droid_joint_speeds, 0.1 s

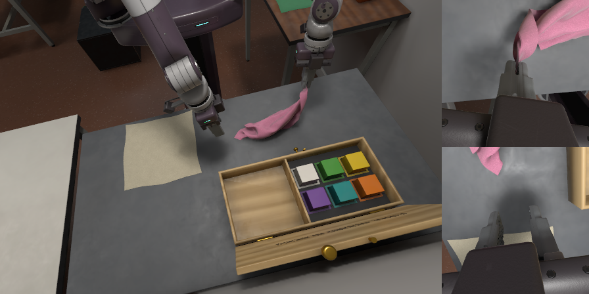R joints -25 42 21 84 21 31 -83, 464 44 930, 0 20 -98, 100 0 0, 35. L joints 32 12 53 93 25 17 -70, 376 350 924, 16 -5 -99, -26 -97 1, 2. Torso joints 768. Base. Camera 826 37 1475, -47 0 -88, 20 97 -10

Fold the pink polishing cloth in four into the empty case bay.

[0.00, -0.01, 0.00, 0.01, 0.00, 0.00, 0.00, 0.63, 0.28, 0.41, 0.13, -0.48, 0.13, -0.02, -0.41, 0.96, 0.000, 0.000, 0.000, 0.00]
